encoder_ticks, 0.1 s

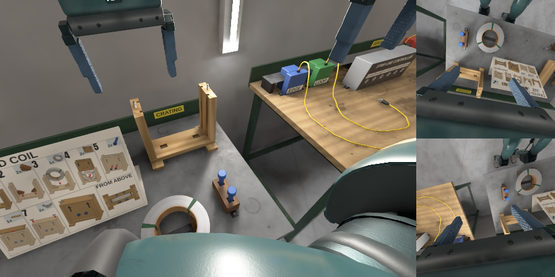R joints 21 129 1 113 134 -97 18, 283 -389 555, 0 0 -100, 0 100 0, 110. L joints 120 5 -91 78 -61 98 -105, 414 -46 518, 0 0 -100, 0 100 0, 110. Torso joints 486. Base. Head -24 47. Camera 102 -34 674, 62 -28 -73, -41 -91 0
2291,3518,2065,3330,3574,942,2257,110,3415,2104,1012,2935,1357,3158,850,110,486,0,0,2048,1769,2579

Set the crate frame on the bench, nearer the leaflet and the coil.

2290,3519,2066,3330,3575,942,2258,110,3415,2105,1012,2936,1356,3157,850,110,486,1,-8,2046,1769,2579
